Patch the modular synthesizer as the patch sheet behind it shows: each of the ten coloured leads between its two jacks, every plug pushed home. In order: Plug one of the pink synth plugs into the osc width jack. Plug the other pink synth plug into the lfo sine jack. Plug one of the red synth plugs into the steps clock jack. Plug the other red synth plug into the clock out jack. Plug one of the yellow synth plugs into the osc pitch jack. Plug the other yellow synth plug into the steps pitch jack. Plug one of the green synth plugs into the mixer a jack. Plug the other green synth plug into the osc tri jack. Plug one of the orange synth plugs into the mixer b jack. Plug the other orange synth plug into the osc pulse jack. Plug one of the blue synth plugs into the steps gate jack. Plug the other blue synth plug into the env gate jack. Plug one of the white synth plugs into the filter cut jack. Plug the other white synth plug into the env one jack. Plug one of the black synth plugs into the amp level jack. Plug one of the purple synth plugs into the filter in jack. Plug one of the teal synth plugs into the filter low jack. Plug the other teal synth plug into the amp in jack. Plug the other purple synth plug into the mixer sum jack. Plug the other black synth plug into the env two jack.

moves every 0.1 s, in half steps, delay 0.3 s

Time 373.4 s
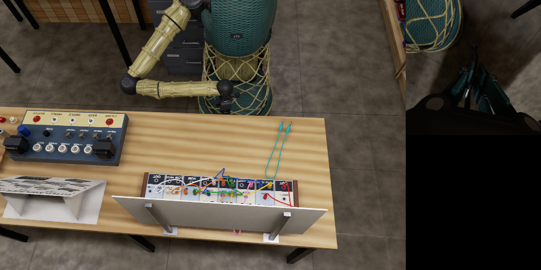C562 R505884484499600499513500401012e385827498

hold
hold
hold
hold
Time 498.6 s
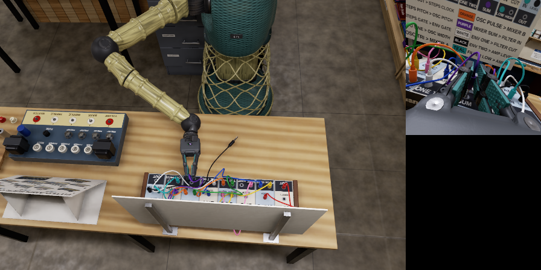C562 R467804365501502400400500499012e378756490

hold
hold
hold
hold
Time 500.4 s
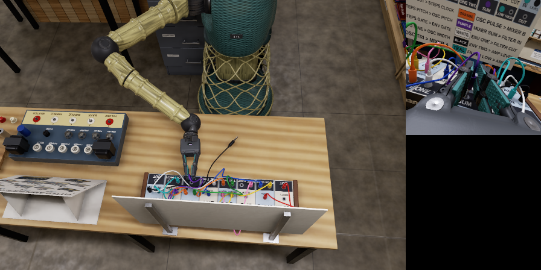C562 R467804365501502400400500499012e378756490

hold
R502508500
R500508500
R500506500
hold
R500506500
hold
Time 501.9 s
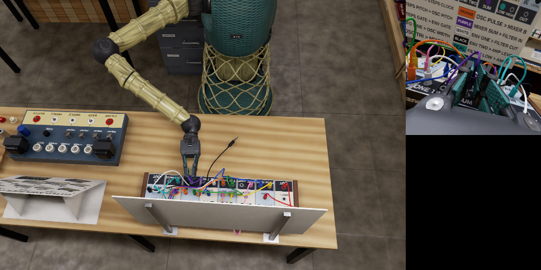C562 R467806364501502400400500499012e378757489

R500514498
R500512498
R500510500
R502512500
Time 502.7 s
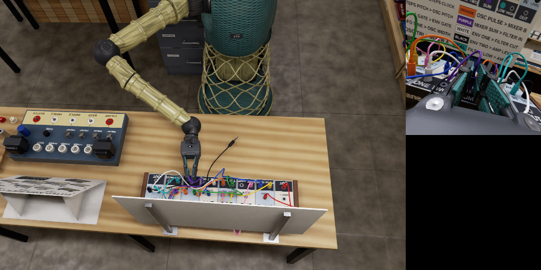C562 R467808364500499400400500500012e379760488

R500518500500500500500
hold
R500520498
R500520498502500500500
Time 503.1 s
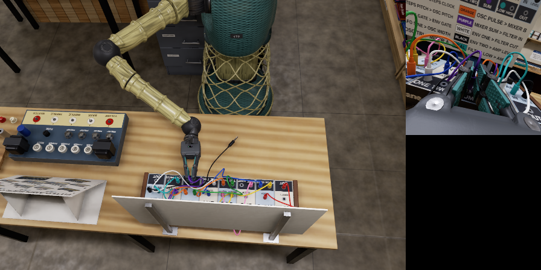C562 R467809365501499400400500499012e379760488

R500518498
R500514498
R500512500
R500510500
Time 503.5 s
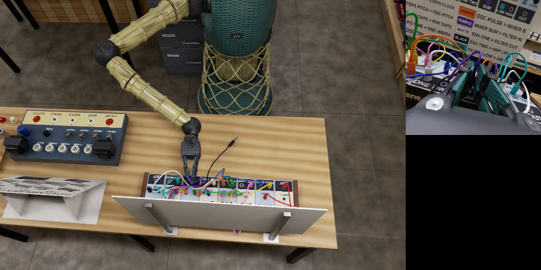C562 R467809365501498400400500499012e379761488

hold
R500508500
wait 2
R500506500
hold
R500508500
R500508500500500500500
R500510500
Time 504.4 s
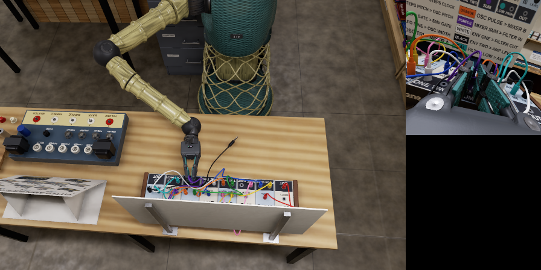C562 R467809364501498400400500499012e379761488

hold
R500512500
R500514500
R500516500
R500502498
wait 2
R500502500498500500500
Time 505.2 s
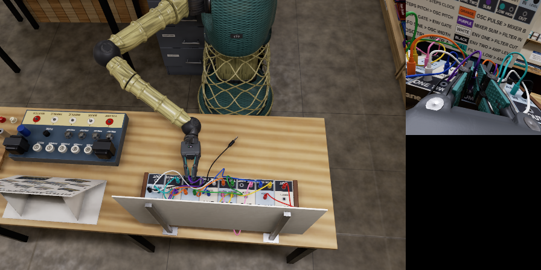C562 R467809365501498400400500499012e379761488

hold
R500504500
R500508500
R500512498
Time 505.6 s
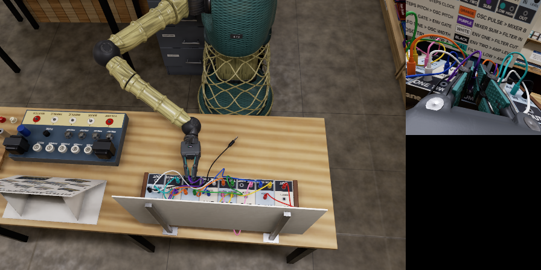C562 R467809364501498400400500499012e379761488

R500518498
R500522498
R500528498
R500532498
R500532500
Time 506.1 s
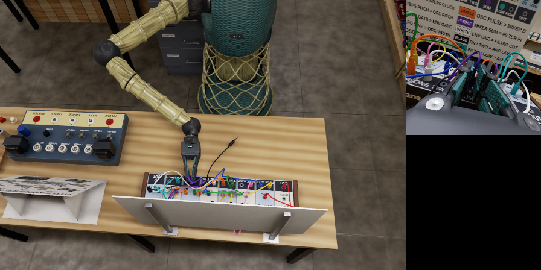C562 R467809365501497400400500499012e379761488

R500520500
hold
hold
R500510500504500500510
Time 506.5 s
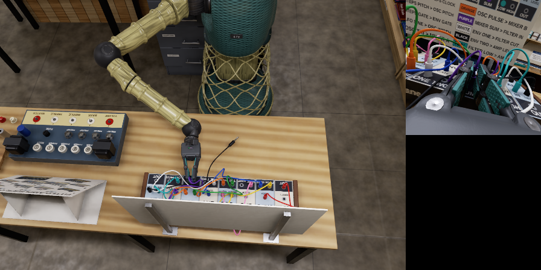C562 R467812364501497400400500499012e379763488

R500502500504500500508
R500492506
R501484518
R501488540
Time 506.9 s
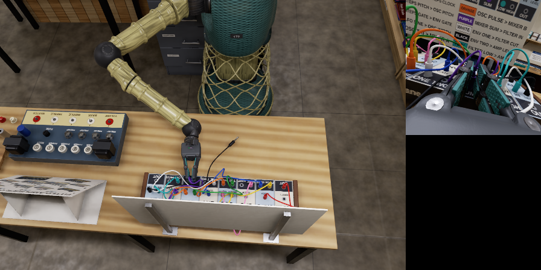C562 R467812365501498400400500499016e379763488

R500490560
R499486574
R500480576500500500514
R502466558
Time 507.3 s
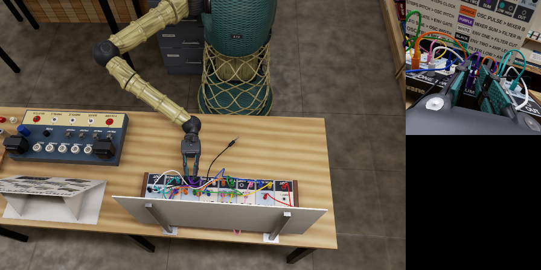C562 R467810369501498400400500499020e377761490

R502458534498500500535
R501466514
R500478504
hold
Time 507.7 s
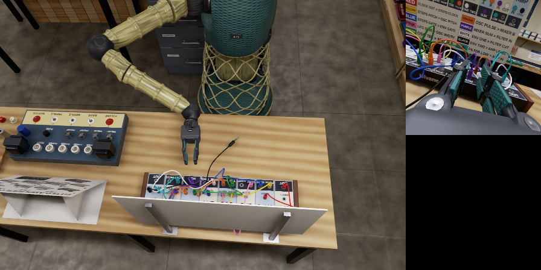C562 R466806384501499400400500499034e371759497

hold
R502500500
hold
R502498502
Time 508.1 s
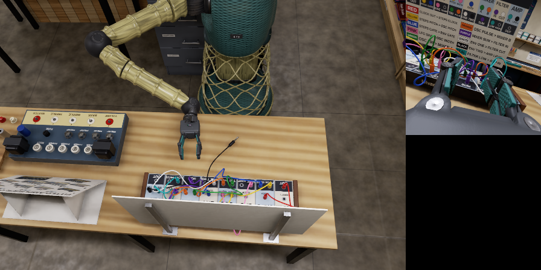C562 R466801386501498400400500499056e369757499

R500492502
R500482500
R502466504504502500500
R503456508508504499500
R504462522518508499500
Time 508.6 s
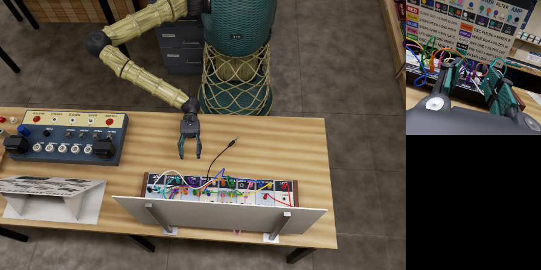C562 R466800386501498400400500499056e369756499

R507478536530514498500
R519492547542522497500
R534502556552526494500
R548504559556528492500
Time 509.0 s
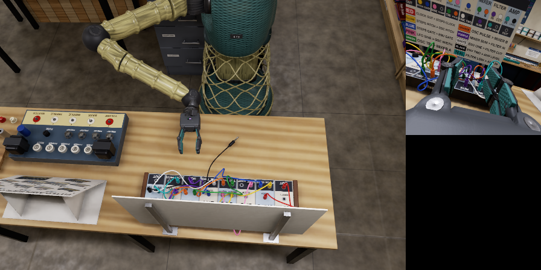C562 R467792389496508400400501504056e369750501

R557504560557528490500
R562504554557528486500
R563504544555528482500
R564504529555528480500
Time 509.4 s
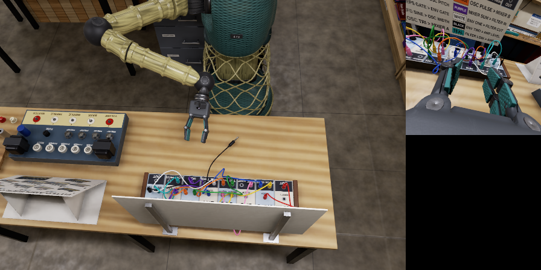C562 R474792401480543412403501523056e377737497

R563504517555528478504
R563502505552528474500
R562504501550528470506
R560510500548528468500
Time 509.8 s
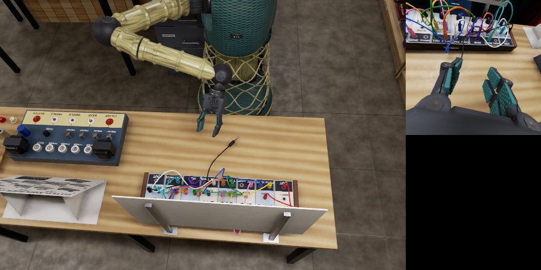C562 R487793409473576441409501542056e391728487

R560520498546526467500e535546459
R556540496540524467500e525562462
R548562496534522471500e516566469
R532580498523514480500e508566475
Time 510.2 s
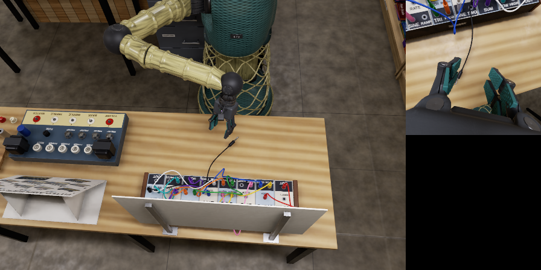C562 R500794410484596478420500560062e402730478

R520586499511508487500
R508580499504504494500
R502564500
R500542500
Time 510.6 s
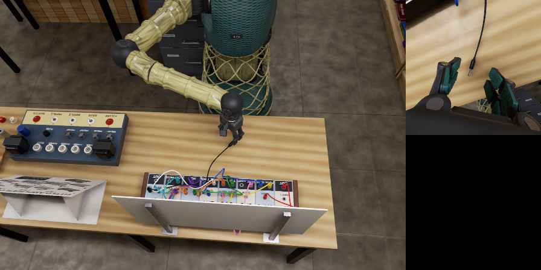C562 R509808409500600500429500570062e406743471

R500520500
R500506500
hold
hold
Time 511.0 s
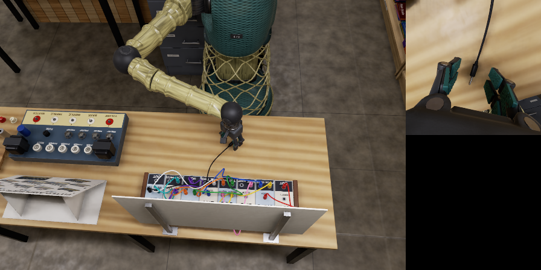C562 R510820409501600501430500571062e406751470

R500500500500500500466
R498502498
R494504494
R492506495
R494506494
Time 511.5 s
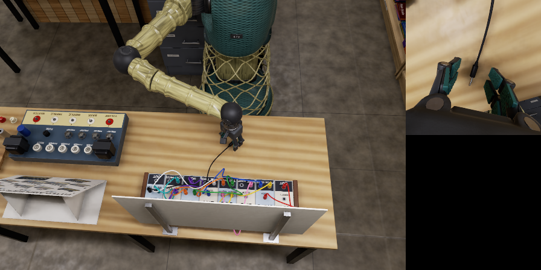C562 R510821409501600501430500571060e406751470

R494506494
R494506494
R494508496500502500500
R496508496
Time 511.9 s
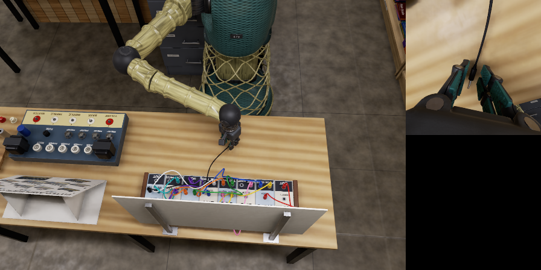C562 R508822408502600501430500571028e405752470

R496510496
R498510498
R498510500
R500510500
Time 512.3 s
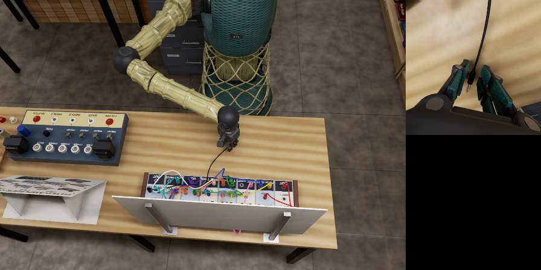C562 R507823407502600501430500572028e405753470

R500510500
R500510500
R500510500
R502510500e500514498
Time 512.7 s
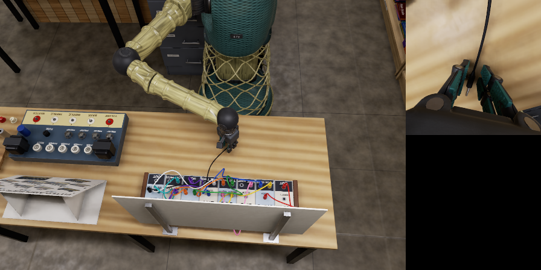C562 R506826406502600501430500572028e405754470

R500500500e500500500
hold
R502500500
hold
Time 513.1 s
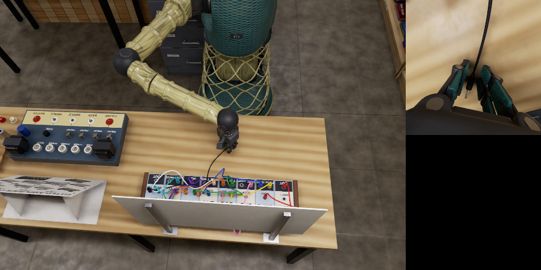C562 R506828406501600501430500572028e405755470

hold
hold
R500500500500500500472
hold
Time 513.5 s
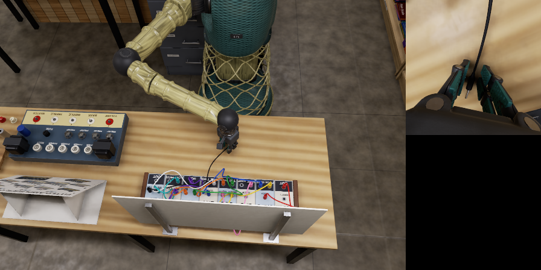C562 R506828406501600501430500572028e405754470

hold
hold
hold
hold
R502492502
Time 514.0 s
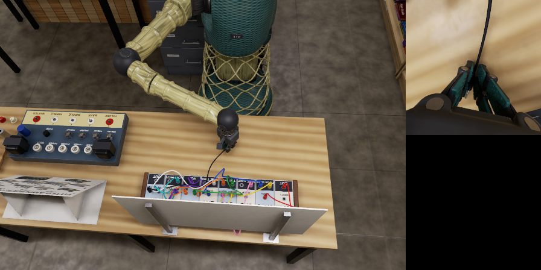C562 R506828406501600501430500572012e405754470

R502480502
R500450500
R500420500
R496392496496496504500
R491380491491492509500e507438512
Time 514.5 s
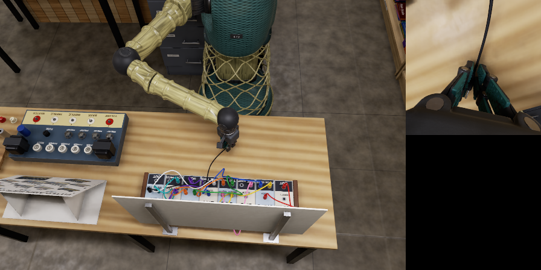C562 R506825406501600501430500572012e405753470

R482392479481486517500e513436511
R474418470472482526500e513436513
R467450464464478531500
R463476459458474533500
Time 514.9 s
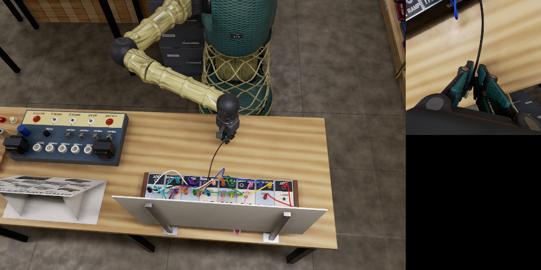C562 R505801405497600495427501569012e405742472

R463494457454472531500
R463498457452472530500
R463498459450472526500
R465498458450472524500e462504523
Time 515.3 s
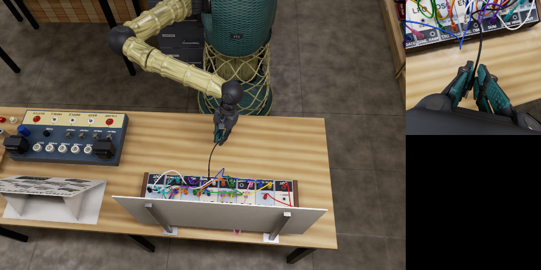C562 R498791396479592467416500554012e406730476

R463500457447472520500
R465502456447472518500
R467500458445472516500
R469498460445470512500
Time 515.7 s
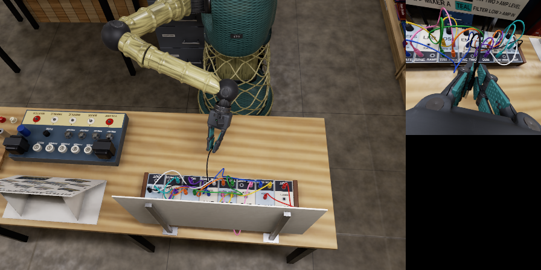C562 R490791387474569432407500536012e401727480

R477500460446470508500
R483502461448472506500
R492512469454478505500
R498522478464482503500
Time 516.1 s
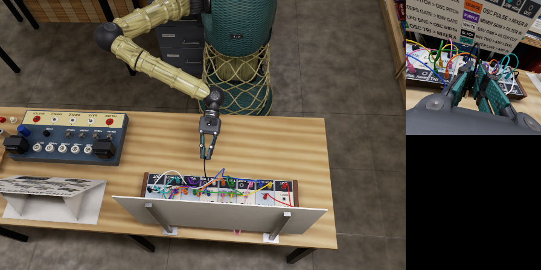C562 R483790378485534407401501516012e391733485

R499534488478488502500
R500540496490494501500
R502532500
R502518500
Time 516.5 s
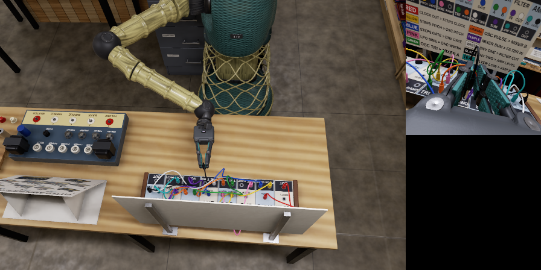C562 R481793371499506400400500501012e385746486

hold
hold
R502500500
hold
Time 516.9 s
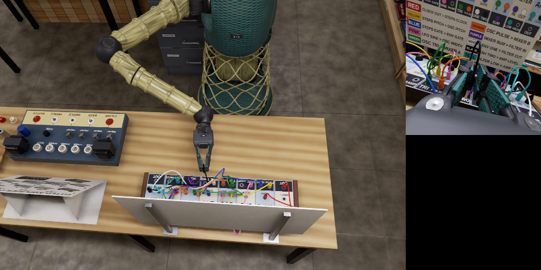C562 R481798371501503400400500499012e384751485

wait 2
R500504498
R500508494
R501512484
R500514476
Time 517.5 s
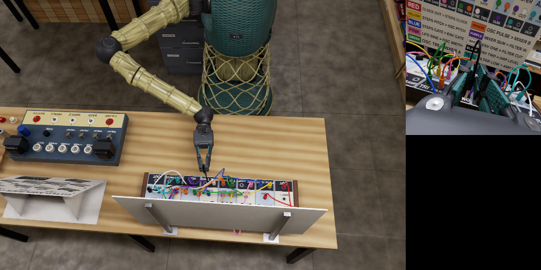C562 R481798371501503400400500499012e384751485

R500508472
R498502474
R499500482
R501500492
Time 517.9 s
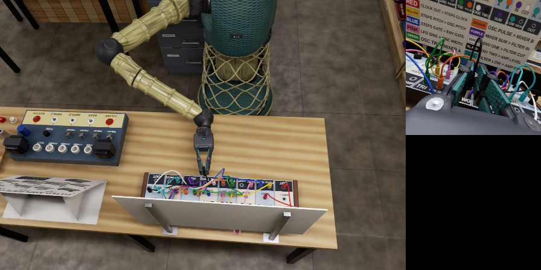C562 R481801368501503400400500499012e386753483

hold
hold
hold
R500500498
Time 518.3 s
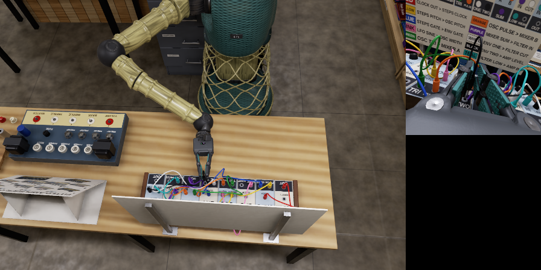C562 R481801364501503400400500499012e387754482

R502502494
R502502494
R502502496
R502504500
R502506500
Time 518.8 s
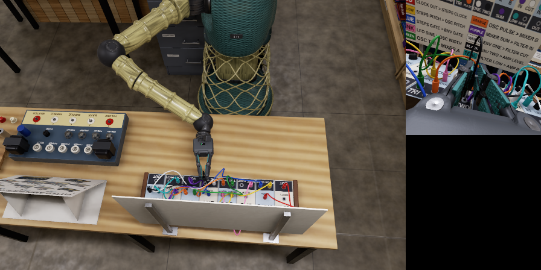C562 R481802363501503400400500499012e387754482

R500506500
R500506500
R500508502
R500510502
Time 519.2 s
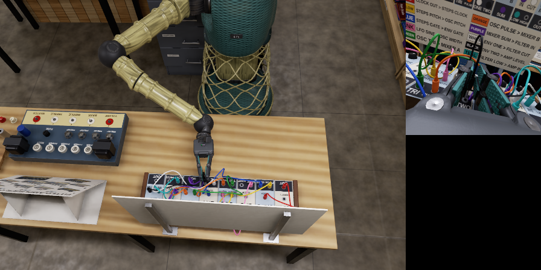C562 R481803362501503400400500499012e388754481

R500514500
R502518498
R502510498
hold
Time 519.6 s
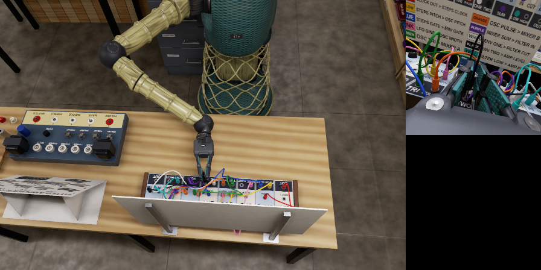C562 R481804363501502400400500499012e388755481

hold
R502506498
R502512498
R502516498
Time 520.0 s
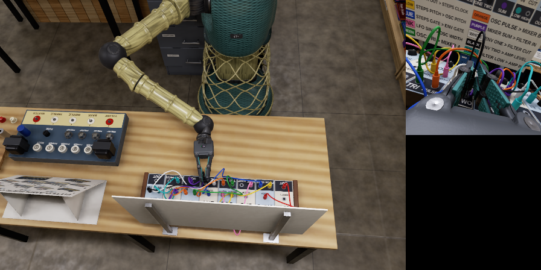C562 R481806363501503400400500499012e388756481

R500518498
R500520498
R500520498
R502522498
